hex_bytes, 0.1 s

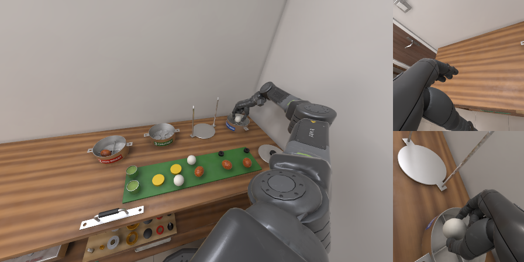R 280 452 668, -1 100 0, -87 0 50, 19, tips 15 22 124, 15 70 125, 6 44 66, -10 42 59, -21 41 53. L -485 109 33, 0 100 0, 72 0 -70, 96, tips 15 12 123, 21 -106 124, 4 -106 125, -13 -107 122, -28 -104 102. Base. Head -46 38. Camera 543, 3 65 76, 100 -4 0

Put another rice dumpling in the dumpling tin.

80380187680B7FC7FFF40800800800800800800800800800800800800800800800800800800800800800000800800800800800800800800800800800800800800800800800800800800
